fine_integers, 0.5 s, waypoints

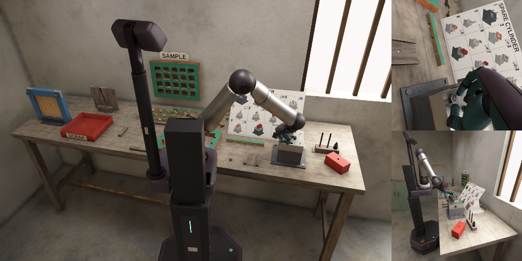R 272 -446 137, 16 -27 -95, 87 50 0, 8, tips 18 31 107, 18 64 108, 6 44 74, -10 40 66, -22 39 59. Base. Camera -972 -185 1055, 81 13 -57, 12 -99 -5
27167,-44622,13679,14333,24730,-2222,767,1761,3098,10659,1761,6372,10785,650,4357,7372,-984,4026,6574,-2180,3887,5919,0,0,0

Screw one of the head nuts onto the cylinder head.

26836,-43953,13706,14328,24712,-2224,1009,1741,2723,10661,1756,6601,10776,645,4372,7313,-990,4028,6532,-2144,3926,5882,-2,13,2
